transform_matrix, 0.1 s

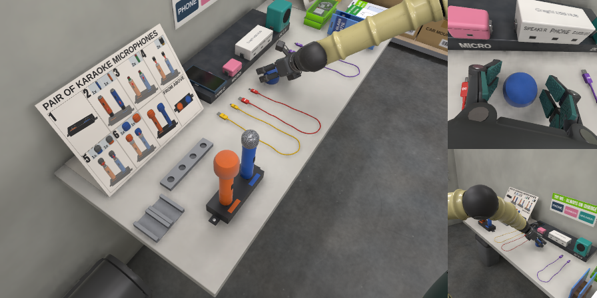R 952 -260 38, 72 -3 -70, -5 -100 -1, 82. Base. Camera 287 470 815, 49 -38 -79, -61 -79 1
matrix: 0.694 -0.046 0.718 0.952 -0.037 -0.999 -0.028 -0.260 0.719 -0.007 -0.695 0.038; gripper: 0.082
base: 0.000 0.000 0.000

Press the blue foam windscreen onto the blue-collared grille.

matrix: 0.694 -0.045 0.719 0.951 -0.036 -0.999 -0.028 -0.260 0.719 -0.007 -0.694 0.037
